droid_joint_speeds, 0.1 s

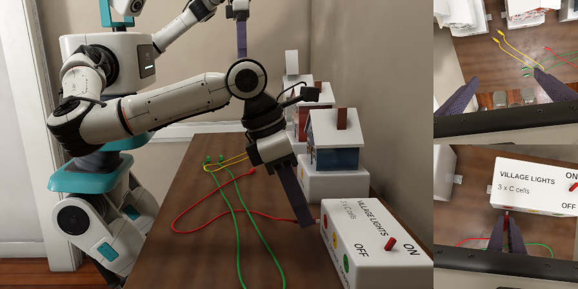R joints 40 68 -22 79 -111 85 -1, 525 -556 55, 36 -1 -93, -2 -100 0, 10. L joints 124 10 -92 73 -59 103 -114, 440 16 298, 0 0 -100, 0 -100 0, 128. Torso joints 281. Base. Camera 414 -1113 352, -6 96 -28, 100 4 -5

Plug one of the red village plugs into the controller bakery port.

[0.18, -0.11, -0.08, -0.13, -0.09, 0.09, -0.05, 1.00, 0.00, 0.00, 0.00, 0.01, 0.00, 0.00, 0.00, 0.00, 0.000, 0.000, 0.000, 0.00]
